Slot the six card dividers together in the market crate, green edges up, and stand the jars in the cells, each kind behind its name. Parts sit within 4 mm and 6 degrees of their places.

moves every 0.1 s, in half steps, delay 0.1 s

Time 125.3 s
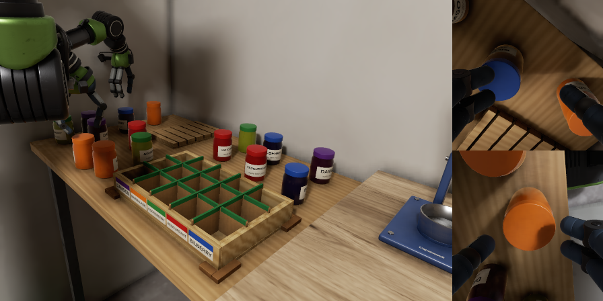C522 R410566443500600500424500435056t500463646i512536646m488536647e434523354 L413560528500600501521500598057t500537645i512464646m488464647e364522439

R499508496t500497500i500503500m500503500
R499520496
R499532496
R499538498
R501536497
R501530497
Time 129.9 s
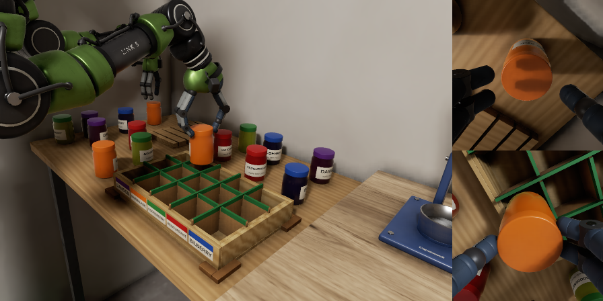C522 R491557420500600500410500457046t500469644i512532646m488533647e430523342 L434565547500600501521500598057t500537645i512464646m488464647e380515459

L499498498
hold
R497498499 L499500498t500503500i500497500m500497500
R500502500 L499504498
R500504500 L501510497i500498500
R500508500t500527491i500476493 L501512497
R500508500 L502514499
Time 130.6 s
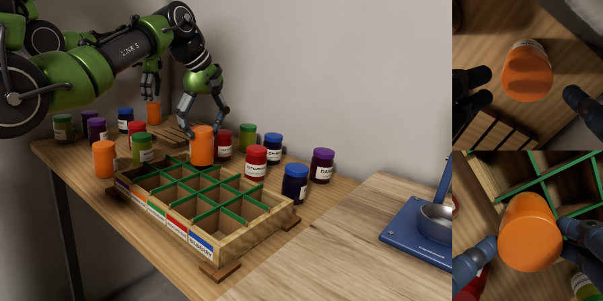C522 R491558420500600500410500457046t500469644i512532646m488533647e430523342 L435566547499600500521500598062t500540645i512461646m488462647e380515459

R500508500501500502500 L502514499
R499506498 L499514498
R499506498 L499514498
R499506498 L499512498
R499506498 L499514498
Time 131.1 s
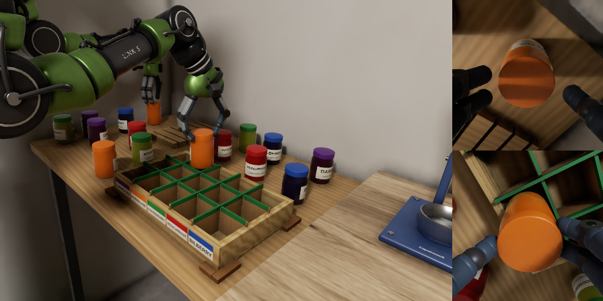C522 R491560420499600500410499457046t500468644i512532646m488532647e430523342 L435570547499600501521500598062t500540645i512461646m488462647e380515459

R499506498 L499514498
R499506498 L499512498
R499508498 L499510498
R499510498 L499506498
R499512498 L499506498
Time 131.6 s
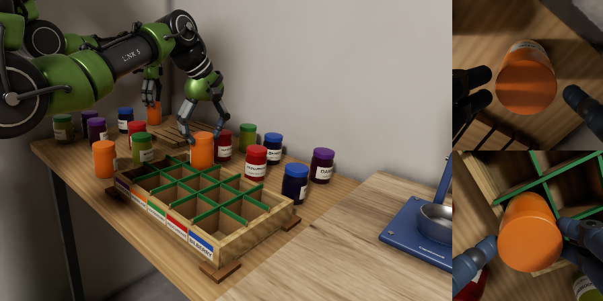C522 R491562420499600500410499457046t500468644i512532646m488532647e430523342 L435572547499600501521500598062t500540645i512461646m488462647e380515459

R497512497
R499514498 L499504498
R499512498 L499504498
R499512498 L497504499
R497512499 L497504499
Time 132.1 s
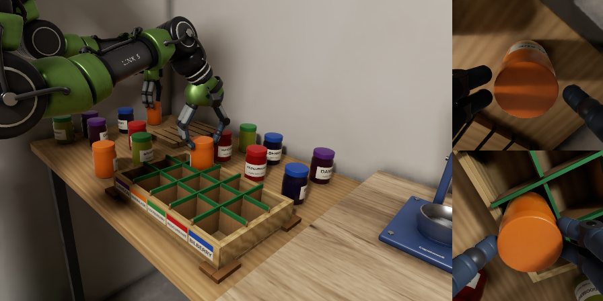C522 R492565420499600500410499457046t500468644i512532646m488532647e430523341 L435574547499600501521500598062t500540645i512461646m488462647e380515459

R497512499 L497502499499498498500
R497512499
R499512498
R499514498
R499514498
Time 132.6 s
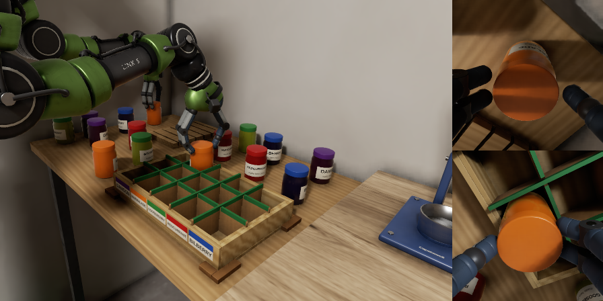C522 R491568421499600500410499457046t500468644i512532646m488532647e429523341 L435574547500600500521500598062t500540645i512461646m488462647e380515460

R499514498
R499512498
R499512498
R499512498
R497512499
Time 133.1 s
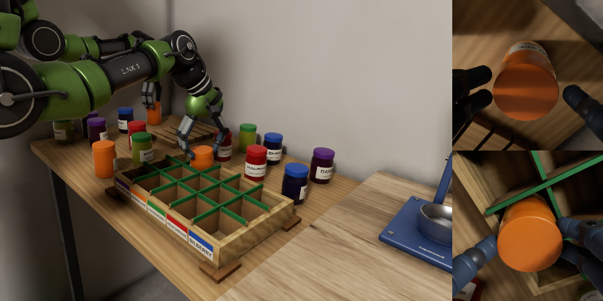C522 R492571420499600500410499457046t500468644i512532646m488532647e429522340 L435574547500600500521500598062t500540645i512461646m488462647e380515460

R497510499
hold
hold
Rt500526492i500478494m500476493 Lt500499500i500501500m500501500
Rt500513498i500489498m500488498 Lt500491500i500509500m500509500
Rt500499500i500500501m500500501 Lt500497500i500503500m500503500
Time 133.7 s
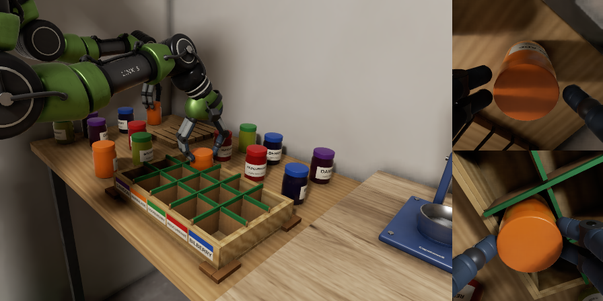C522 R491572420499600500410499457047t500468645i512532646m488532646e429522340 L435574547500600500521500598061t500539645i512462646m488462647e380515460

R499500498t500499500i500502500m500502500 Lt500487498i500510499m500510499
R499496498t500498500i500503500m500503500 Lt500495500i500501500m500501500
R499486498t500498500i500503500m500503500 L499498498t500498500i500502500m500503500
R499470498i500502500m500502500 Lt500487497i500511498m500511498
R503446497500502500500 Lt500476492i500520495m500520495
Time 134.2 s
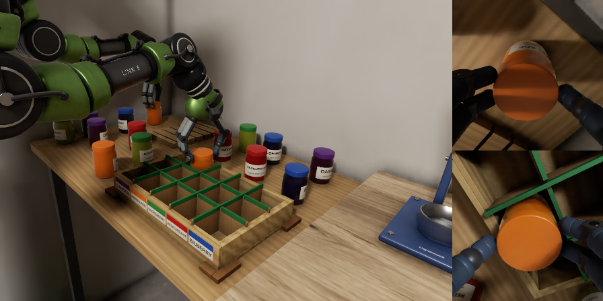C522 R492571421499600500410499457053t500465645i512535646m488536647e429522340 L435574547500600500521500598051t500533645i512466647m488466647e380515460

R509428495498504501500t500499500 L499496498t500471490i500523494m500523493
R529426492500508500500t500499500i500501500 L499484498t500473491
R552436485500512500500 L501468496500502500500t500472490i500524493m500525493
R584458478500518500500 L504442488500504500500
R607478472500522500500t500499501 L507424472500508500500
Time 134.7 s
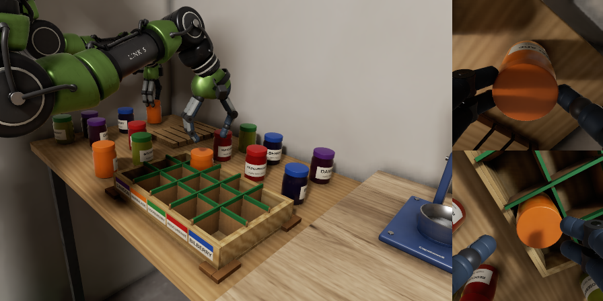C522 R497559419499600500408499461055t500464645i512536646m488536647e431523344 L435572547500600500521500598047t500531644i512468646m488468646e380515460

R623490469499524498500 L518420443500512500500
R628496467499526498500 L526426414500518500500
R631498468499528498500 L535438390500522500500
R631500468501530497500 L538450376500524500500
R629502469501528497500 L540456369500526500500
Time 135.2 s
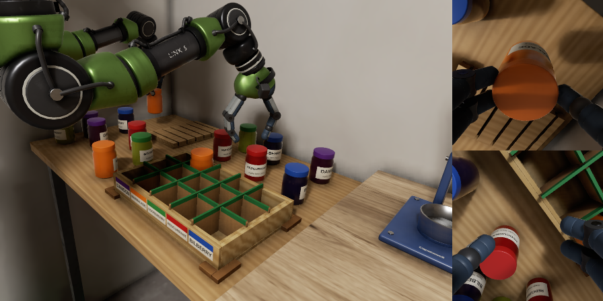C522 R521557414499600500402499478057t500462646i512536646m488536647e440523354 L440558533500600501531499595047t500531644i512468646m488468646e378518453

R625508468501526497500 L541458366500528500500
R607524472499520498500 L541458366500530500500
R586538478499516498500 L541458366498532501500
R557544486 L541460366498534501500
R533536490 L541460366498536501500
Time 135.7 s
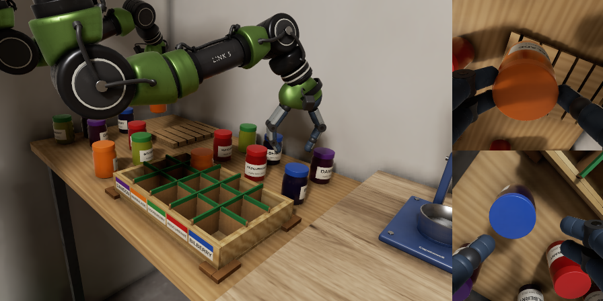C522 R544562408499600500400499494057t500462646i512536646m488536647e453521362 L448550506500600501550499587047t500531644i512468646m488468646e374521441

R513524495499502498500 L541460366500536500500
R503510497 L541462366500536500500
L541466366498538501500
L543474366498538501500
L542484364498538501500
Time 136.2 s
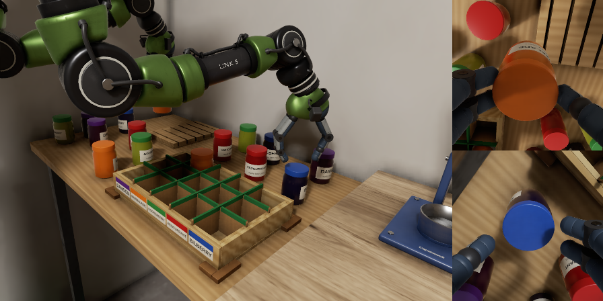C522 R547566408500600500400500495057t500462646i512536646m488536647e456520362 L457543480500600501570499571047t500531644i512468646m488468646e372522435

L544492363497536499500
L542496364497536499500
L542498362497536499500
L542498362500534500500
L542498362500534500500
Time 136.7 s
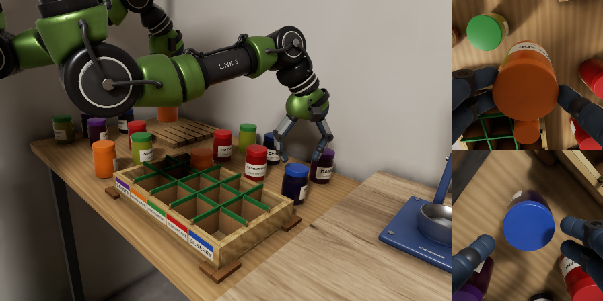C522 R547566408500600500400500495057t500462646i512536646m488536647e456520362 L466542452500600501586500551047t500531644i512468646m488468646e373522431

L544498363500532500500
L544498363497530499500
L542498364497528499500
L540502369497526499500
L535514383497524499500
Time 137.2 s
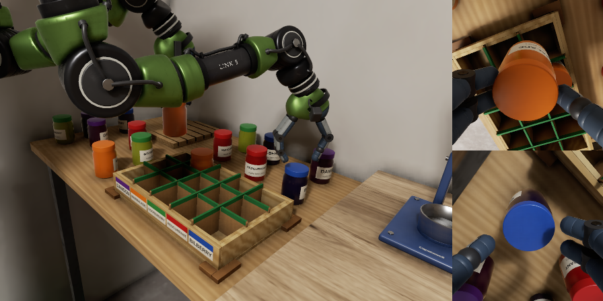C522 R547566407500600500400500495057t500462646i512536646m488536647e456520362 L475542424500600501595500532047t500531644i512468646m488468646e378521427

L528532405497520499500
L516556437500516500500
L508572463500512500500
L501570485500508500500
L498554494497506499500
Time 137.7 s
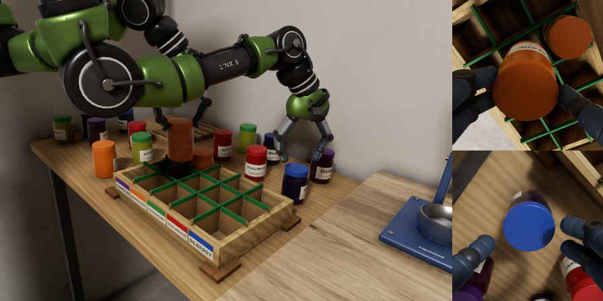C522 R547566407500600500400500495057t500462646i512536646m488536647e456520362 L480552409499600501598500520047t500531644i512468646m488468646e382520423

L497532499
hold
hold
hold
hold
Lt500473491
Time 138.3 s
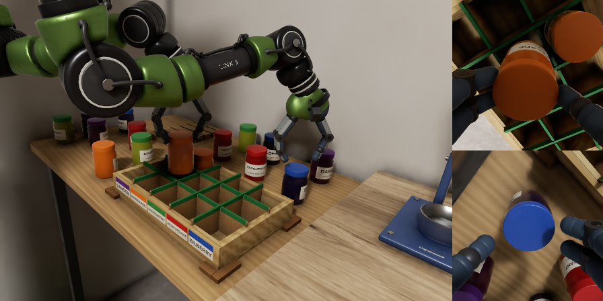C522 R547566407500600500400500495057t500462646i512536646m488536647e456520362 L480558408500600500598500518047t500531644i512468646m488468646e380520423

L496496501
R494496502 L495494504
hold
hold
R496498501
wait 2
R498508501t500497500i500503500m500503500 L497504499
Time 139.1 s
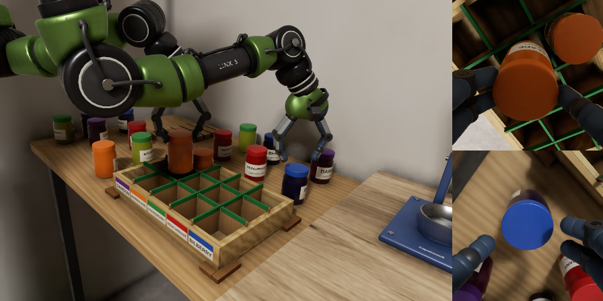C522 R547566408500600500400500495057t500462646i512536646m488536647e456520363 L480557409500600500598500518047t500531644i512468646m488468646e380520423

R498520501 L495512498
R498532501 L495520498499500503500
R498538501 L496526499
R498536501 L496536499
R497530499 L498546501
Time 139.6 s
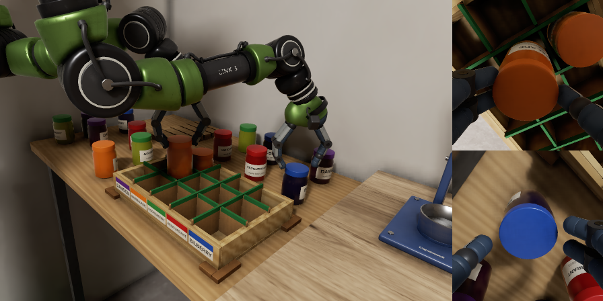C522 R547571408500600500400500495062t500460646i512539646m488539647e456520362 L480561409499600500598501518047t500531644i512468646m488468646e380520424

R497518499 L496552499
L496550501
L496542499
L497530499
L497516499
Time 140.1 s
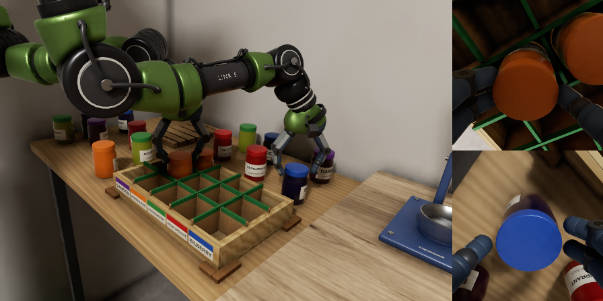C522 R547574408500600500400500495062t500460646i512539646m488539647e455520362 L479570409498600500598502518047t500531644i512468646m488468646e379521424

hold
hold
hold
Rt500508500i500492500m500492500 L498500501t500486497i500513498m500513498
Rt500512500i500488500m500488500 Lt500501500i500501500m500501500
Rt500503499i500498500m500497499 L498498501t500501500i500499500m500499500
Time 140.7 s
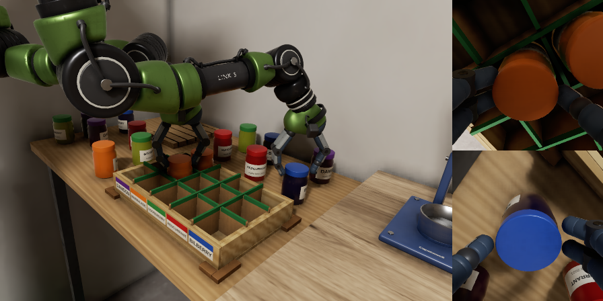C522 R547574408500600500400500495059t500461646i512538646m488538647e455520362 L479572408499600499598501518047t500531644i512467646m488468647e378521424

Rt500512497i500492498m500491498 L498496501t500502500i500498500m500498500
Rt500523493i500483496m500483496 L498484501t500502500i500497500m500497500
Rt500529490i500478494m500477494 L494468502i500498500m500498500
L485452505499496498500
R496494499t500528491i500476494m500475494 L468444512500492500500
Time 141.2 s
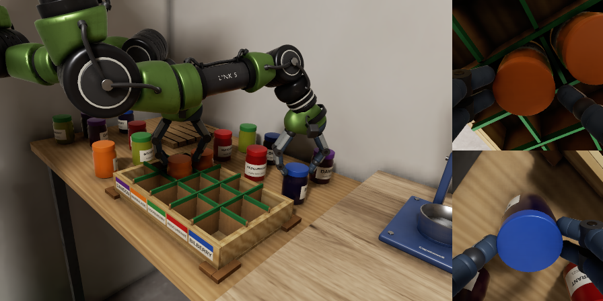C522 R547574408500600500400500495047t500468644i512532646m488533646e455520362 L480570409499600499598501518054t500535644i512464647m488464647e379521424

R496484499 L442452523500480500500t500502501
R493468498 L419466534500470500500
R488442490 L402484540500460500500
R475420477502502499500 L399496543502456499500t500501500
R460404459500504500500 L402502540502452499500
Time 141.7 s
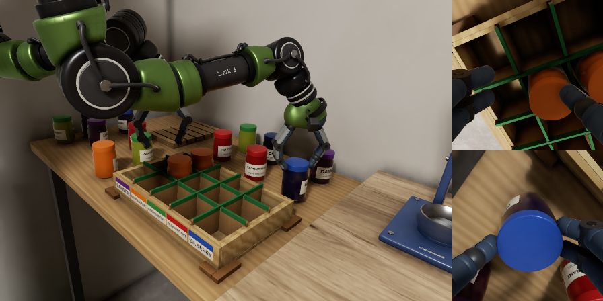C522 R546569407500600500400500495047t500468644i512532646m488533647e455521362 L467562414499600499594501535057t500537645i512464647m488464647e369522426

R443400442500504500500 L405506538502452499500
R428416424500504500500 L407506538502452499500
R418440413500506500500 L408508539502452499500
R418472415 L404508541502452499500
R427498426 L400508542503452501500
